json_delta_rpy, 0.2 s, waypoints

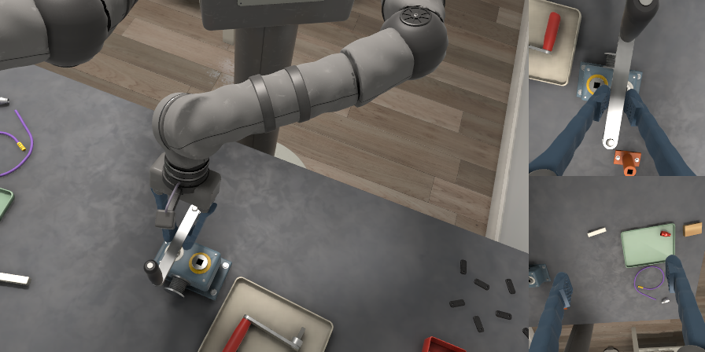R 461 -645 1181, 0 0 -100, -45 -90 0, 124. L 515 -247 978, 24 -16 -96, -53 -85 0, 19. Camera 804 -207 1722, -45 15 -88, 17 98 7

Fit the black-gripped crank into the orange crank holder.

{"right": {"position": {"x": -0.1, "y": 0.0, "z": 0.1}, "rotation": {"roll": -0.1, "pitch": 0.0, "yaw": 0.0}}, "left": {"position": {"x": -65.6, "y": 4.7, "z": -5.0}, "rotation": {"roll": 0.1, "pitch": 0.2, "yaw": 0.5}, "grip": 0.00}}
